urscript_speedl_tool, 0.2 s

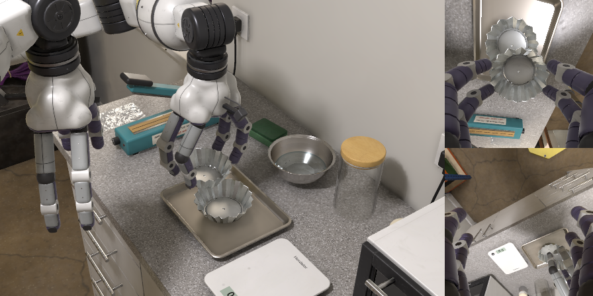R -279 716 876, 0 100 0, -9 0 100, 202, tips 29 -117 235, 29 116 235, -29 116 235, -29 -116 235. L -47 851 1094, -4 100 0, -73 -3 -69, 107, tips 30 67 234, 29 -66 234, -29 -66 234, -29 66 234. Camera 987, 0 60 80, 100 1 0

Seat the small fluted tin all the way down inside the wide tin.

speedl(in_tool([0.000, 0.000, 0.000, 0.00, 0.00, 0.00]), a=5) # right
rq_move(0) # right
set_thumb([0.000, 0.000, 0.000]) # right
set_index([0.000, 0.000, 0.000]) # right
set_middle([0.000, 0.000, 0.000]) # right
set_ring([0.000, 0.000, 0.000]) # right
speedl(in_tool([0.137, -0.050, 0.025, 0.00, 0.01, -0.06]), a=5) # left
rq_move(138) # left
set_thumb([0.000, 0.000, 0.000]) # left
set_index([0.000, 0.000, 0.000]) # left
set_middle([0.000, 0.000, 0.000]) # left
set_ring([0.000, 0.000, 0.000]) # left
